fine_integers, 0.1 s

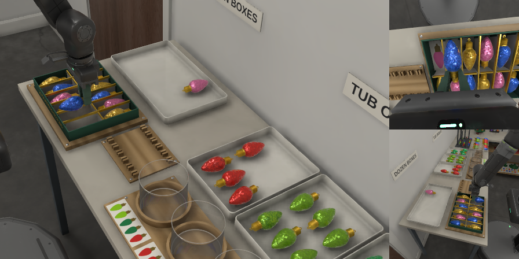R 421 13 843, 0 0 -100, 0 100 0, 19. Base. Camera 54 -1092 1722, 42 63 -66, 85 -53 4
42133,1281,84332,26,-31396,-24,1941,0,0,0

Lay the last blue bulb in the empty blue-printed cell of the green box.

42132,1284,84363,-4,-31366,-65,1741,1,-5,0
